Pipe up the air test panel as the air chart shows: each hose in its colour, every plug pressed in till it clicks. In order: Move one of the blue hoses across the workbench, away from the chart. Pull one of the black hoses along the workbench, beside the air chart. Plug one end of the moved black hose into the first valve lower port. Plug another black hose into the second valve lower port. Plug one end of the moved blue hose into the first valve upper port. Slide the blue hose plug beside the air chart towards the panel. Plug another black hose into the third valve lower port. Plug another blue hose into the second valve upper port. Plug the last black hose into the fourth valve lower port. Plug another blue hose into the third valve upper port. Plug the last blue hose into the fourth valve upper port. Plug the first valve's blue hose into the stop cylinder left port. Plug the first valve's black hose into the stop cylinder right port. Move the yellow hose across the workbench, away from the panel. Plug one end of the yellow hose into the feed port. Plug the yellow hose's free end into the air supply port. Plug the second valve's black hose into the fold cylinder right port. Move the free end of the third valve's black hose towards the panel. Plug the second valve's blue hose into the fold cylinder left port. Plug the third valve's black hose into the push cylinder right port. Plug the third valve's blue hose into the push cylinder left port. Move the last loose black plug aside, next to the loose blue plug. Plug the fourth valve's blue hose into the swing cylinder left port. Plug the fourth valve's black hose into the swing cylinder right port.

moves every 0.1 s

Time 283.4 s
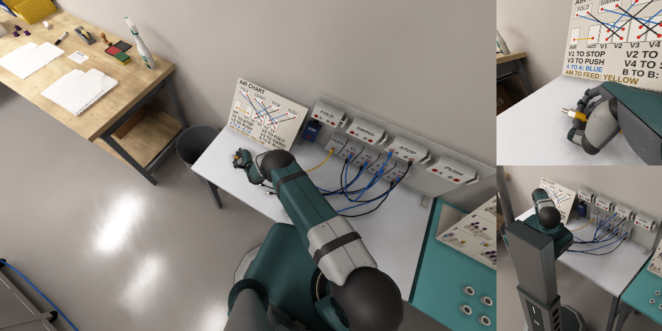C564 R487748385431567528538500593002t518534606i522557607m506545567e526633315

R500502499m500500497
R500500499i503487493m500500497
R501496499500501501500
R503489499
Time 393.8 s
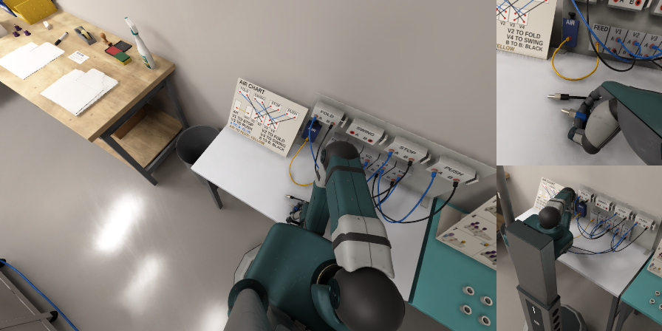C564 R560749316462586535568500573001t518536605i518559606m507545563e569630321

R501496501
R502489503500501500500
R504478504
R507469506499503501500
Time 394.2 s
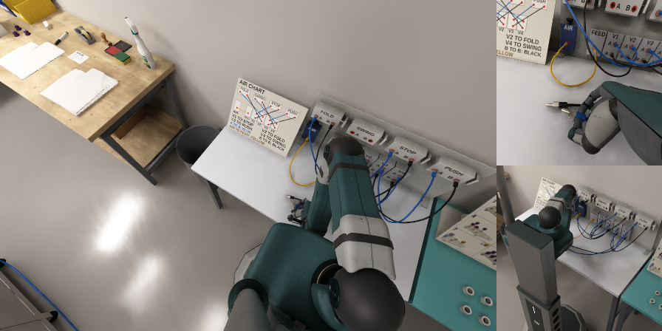C564 R561742317462585536569500572001t518536605i518559606m507545563e570625321

R510463511497506503500
R514460516494510507500
R520457521490515511500
R524456525488519514500
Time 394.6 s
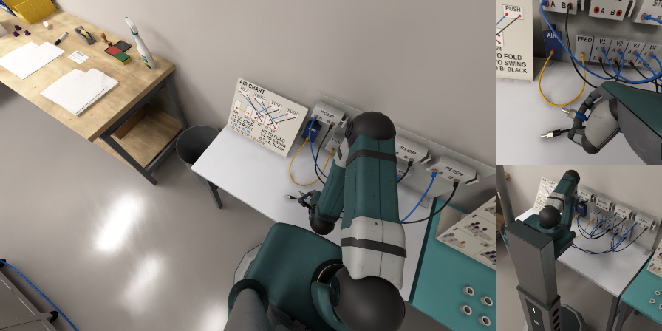C564 R568725325458584534580516558001t518536605i518559606m507545563e575601321

R527456527487523516500
R528457527488525516500
R528459527490526516500
R529461527492527515500
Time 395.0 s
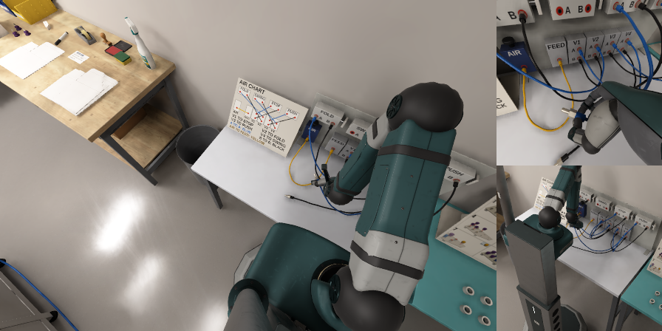C564 R578707336451579538587543523001t518536605i518559606m507545563e579570310

R530463529493528514500
R530465530493528514500
R532470533493529513500
R535475535493529512500
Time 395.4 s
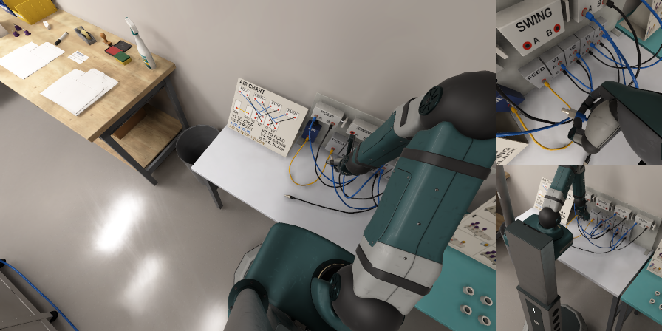C564 R591693350455574551578560482001t518536605i518559606m507545563e580556300

R535482536493526510500
R533487535494522508500
R528494532496515505500
R523500529498509503500
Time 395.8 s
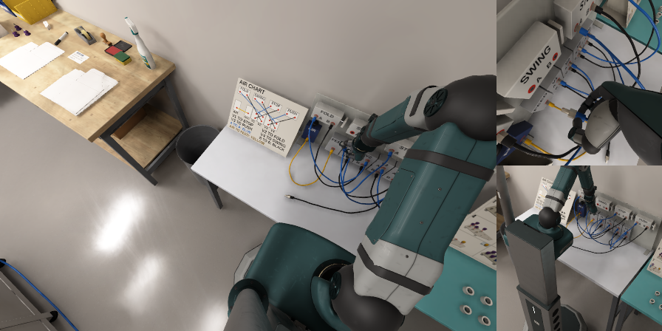C564 R604689364463574557563565457001t518536605i518559606m507545563e583557300

R519505526499504501500
R516506523500502500500
R511505516
R507503510
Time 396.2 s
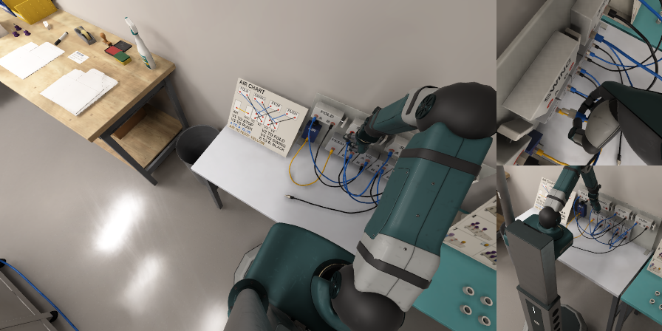C564 R609691373464574557561565455001t518536605i518559606m507545563e586564304

R504501505
hold
hold
hold
hold
